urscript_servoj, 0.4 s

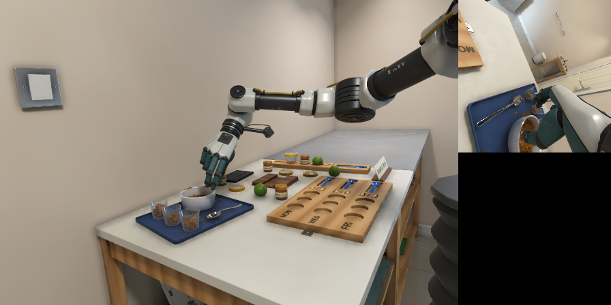R joints 15 68 76 106 -75 -95, 451 -544 93, 37 -5 -93, 30 95 7, 56, tips 15 12 124, 23 82 126, 6 82 125, -10 40 66, -21 39 60. Torso joints 334. Base. Camera 431 232 316, -3 -98 -18, -100 4 -7
servoj([0.2686, 1.1867, 1.3181, 1.8446, -1.3152, -1.6629])
rq_move(107)
set_thumb([0.015, 0.012, 0.124])
set_index([0.023, 0.082, 0.126])
set_middle([0.006, 0.082, 0.125])
set_ring([-0.010, 0.040, 0.066])
set_little([-0.021, 0.039, 0.060])
set_torso([0.334])
set_base([0.000, 0.000, 0.0000])

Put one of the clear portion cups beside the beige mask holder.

servoj([0.3426, 1.0901, 1.3534, 1.6222, -1.2162, -1.2774])
rq_move(86)
set_thumb([0.015, 0.008, 0.124])
set_index([0.023, 0.086, 0.126])
set_middle([0.006, 0.085, 0.125])
set_base([0.000, 0.000, -0.0002])
